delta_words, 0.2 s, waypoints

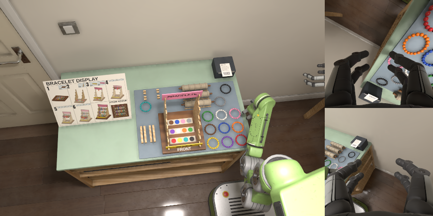R 760 1150 718, -41 64 65, 84 -1 54, 78, tips 19 -47 147, 18 47 147, -18 47 146, -18 -47 147. L 512 1383 615, 10 96 26, -84 22 -50, 46, tips 18 31 146, 18 -31 147, -18 -31 146, -18 31 146. Base. Camera 1474, 1 91 42, 100 -1 0

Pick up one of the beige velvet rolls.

R tipaway 0 open 1t500500500i500500500m500501500r500500500 L left 31 down 1 away 10 tipaway 2 cw 16 tipleft 6 open 1t500500500i500500500m500500500r500500500
